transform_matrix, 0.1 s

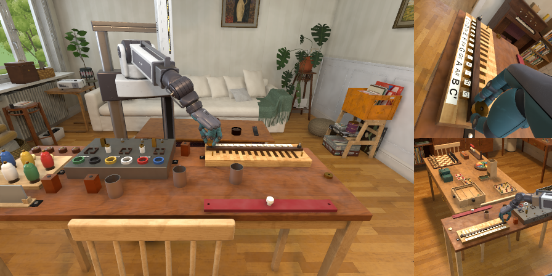R 623 214 67, -1 0 -100, 66 75 -1, 18, tips 15 31 121, 24 63 123, 6 65 123, -8 29 68, -16 30 59. Base. Camera 1284 -46 426, -84 31 -44, 34 94 2
matrix: -0.749 0.663 -0.013 0.623 0.663 0.749 -0.001 0.214 0.010 -0.009 -1.000 0.067; gripper: 0.018; thumb: 0.015 0.031 0.121; index: 0.024 0.063 0.123; middle: 0.006 0.065 0.123; ring: -0.008 0.029 0.068; little: -0.016 0.030 0.059
base: 0.000 0.000 0.000

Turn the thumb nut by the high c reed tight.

matrix: -0.405 0.914 0.001 0.624 0.914 0.405 -0.007 0.214 -0.007 -0.002 -1.000 0.068; gripper: 0.003; thumb: 0.019 0.054 0.112; index: 0.021 0.049 0.119; middle: 0.006 0.052 0.118; ring: -0.008 0.028 0.065; little: -0.016 0.030 0.058
